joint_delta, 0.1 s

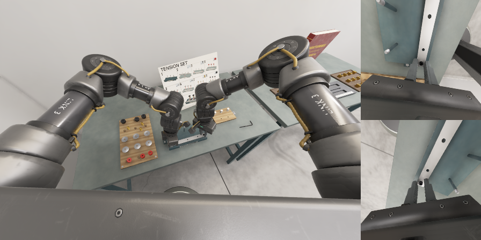R joints 97 5 -128 101 -59 1 -142, 467 -121 44, -1 -13 -99, 56 82 -12, 18. L joints 88 3 -115 107 -70 -6 118, 402 62 42, -4 6 -100, -96 -27 2, 17. Torso joints 811. Base. Camera 123 2 648, 59 2 -81, 3 -100 0

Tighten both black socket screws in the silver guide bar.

R500500500500500500501500 L500498500499500500501500 B500500500
